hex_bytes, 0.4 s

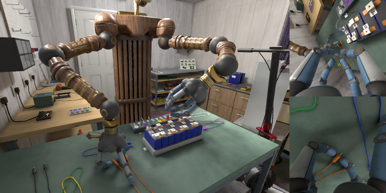R -145 529 537, 0 100 0, 77 1 64, 23, tips 0 -21 163, 146 0 157, 0 22 163, -146 0 158. L 124 266 592, -70 70 10, 59 50 63, 30, tips 0 25 179, 25 0 178, 0 -25 179, -24 0 179. Base. Camera 529, 0 33 94, 100 -1 0

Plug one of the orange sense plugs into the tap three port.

800800800800800800DA88007F08038008008008008048108008008007F2805813800800800D8E800800800800800800800800800800800800800800800
